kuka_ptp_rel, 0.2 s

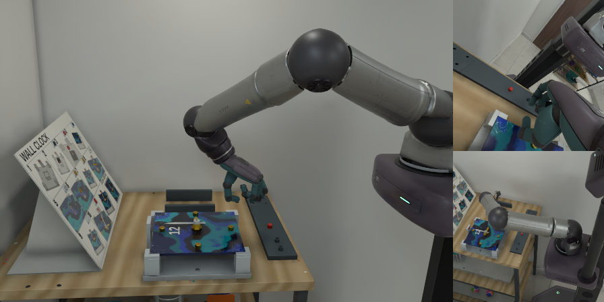R joints -21 70 -59 87 -141 -88 -43, 434 -141 937, 0 0 -100, -100 7 0, 12, tips 17 28 107, 17 66 107, 7 44 74, -10 41 63, -21 39 59. Torso joints 775. Base. Camera 599 790 1352, -12 -95 -28, -99 11 4

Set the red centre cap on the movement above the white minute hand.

PTP_REL {A1 1.77, A2 0.97, A3 0.87, A4 5.88, A5 0.87, A6 5.70, A7 -4.09}
SET_ring({ring_x 0.0, ring_y -0.2, ring_z 1.4})
